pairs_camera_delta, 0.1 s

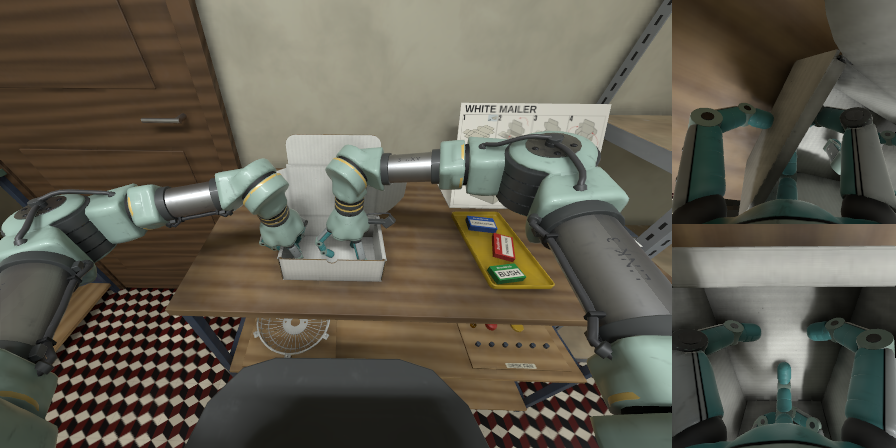R 25 78 614, -1 75 67, -52 56 -64, 57, tips 0 -36 136, 32 18 137, -32 18 137. L -107 61 615, 9 52 85, 53 -75 41, 12, tips 0 15 128, 16 -12 129, -6 5 128. Base. Head 1 42. Camera 474, 0 -75 -67

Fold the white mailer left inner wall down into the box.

R: position x=+2 y=+13 z=+11 rotation rx=-0.2 ry=+0.1 rz=-0.7 grip=+6 thumb thumb_x=+0 thumb_y=-3 thumb_z=+1 index index_x=+5 index_y=+1 index_z=+4 middle middle_x=+0 middle_y=+2 middle_z=+3 | L: position x=-2 y=-1 z=+0 rotation rx=-0.1 ry=+2.4 rz=-2.0 grip=-12 thumb thumb_x=+0 thumb_y=-15 thumb_z=-8 index index_x=-18 index_y=+13 index_z=-15 middle middle_x=+25 middle_y=+6 middle_z=-20 | base forward=+0 left=+0 turn_left=+0.0
